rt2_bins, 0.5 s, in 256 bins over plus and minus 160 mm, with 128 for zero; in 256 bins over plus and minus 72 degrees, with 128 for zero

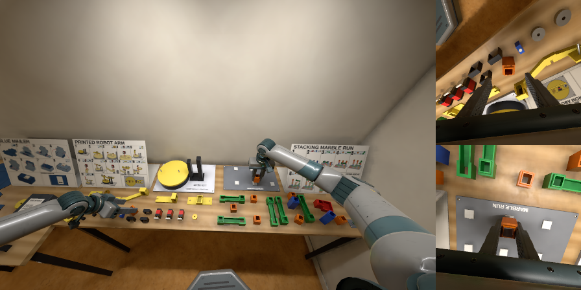R 614 -266 70, 0 0 -100, 10 100 0, 31. L 485 427 81, 36 -23 -91, 54 84 0, 77. Base. Camera 138 -4 813, 72 -5 -69, -6 -100 0

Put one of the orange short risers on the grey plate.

0 129 128 111 128 128 128 254 128 128 128 128 128 128 101 128 128 128
